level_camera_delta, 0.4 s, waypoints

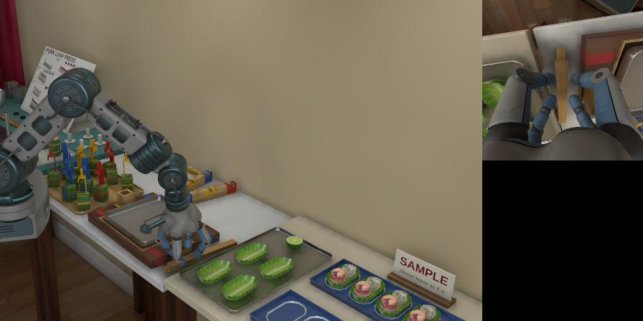R -119 834 1333, 9 97 21, 14 -22 97, 42, tips 0 -31 158, 31 0 157, 0 30 158, -30 0 158. Base. Camera 879, 1 39 92, 100 -3 0

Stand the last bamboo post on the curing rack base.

R495515497510500483488t500509500i491500500m500491500r510500500 B500500500
